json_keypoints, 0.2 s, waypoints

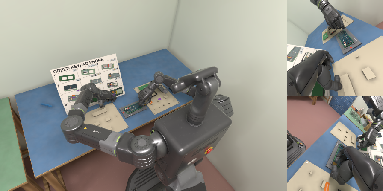R 419 -75 26, -2 -1 -100, -1 100 -1, 3, tips 18 33 106, 18 59 108, 6 44 66, -10 42 59, -21 40 54. L 533 144 32, 0 0 -100, -9 100 0, 29, tips 16 -16 107, 16 -78 108, 6 -44 74, -10 -40 66, -22 -39 60. Base. Camera -212 437 1015, 53 -41 -74, -54 -84 9
{"right": {"points": [421.8, -74.2, 146.1, 419.1, -87.0, 26.3, 418.9, -63.5, 26.1], "thumb": [17.6, 33.2, 106.3], "index": [18.2, 59.1, 107.8], "middle": [6.2, 44.3, 66.4], "ring": [-10.3, 41.6, 58.9], "little": [-21.5, 40.4, 54.1]}, "left": {"points": [532.9, 144.4, 151.9, 530.6, 169.0, 31.9, 534.8, 119.7, 31.9], "thumb": [15.6, -16.3, 106.8], "index": [16.1, -77.9, 107.9], "middle": [6.2, -43.5, 73.8], "ring": [-10.0, -40.2, 66.0], "little": [-21.7, -39.2, 59.6]}, "base": [0.0, 0.0, 0.000]}

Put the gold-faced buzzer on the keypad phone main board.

{"right": {"points": [430.1, -20.8, 146.1, 427.9, -31.0, 26.1, 428.0, -10.6, 26.1], "thumb": [17.7, 35.1, 104.9], "index": [18.2, 56.2, 106.5], "middle": [6.2, 44.4, 66.4], "ring": [-10.6, 41.9, 58.6], "little": [-21.0, 40.3, 54.1]}, "left": {"points": [532.8, 144.4, 151.9, 530.6, 169.1, 31.9, 534.9, 119.5, 32.0], "thumb": [15.4, -16.9, 106.6], "index": [15.7, -77.4, 107.9], "middle": [6.3, -43.1, 73.6], "ring": [-10.0, -40.1, 66.1], "little": [-21.4, -38.8, 59.4]}, "base": [0.1, -0.1, 0.000]}
